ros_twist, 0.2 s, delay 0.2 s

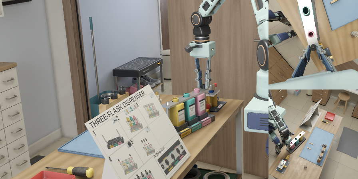R 382 -256 170, 0 -1 -100, 98 -18 0, 24. Base. Camera -252 1525 694, 46 -84 -27, -88 -46 -8

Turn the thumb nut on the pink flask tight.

twist: {linear: {x: 0.000, y: 0.000, z: 0.000}, angular: {x: 0.00, y: 0.00, z: -0.09}}
gripper: {position: 0.000}
cmd_vel: {linear: {x: 0.000, y: 0.000}, angular: {z: 0.00}}
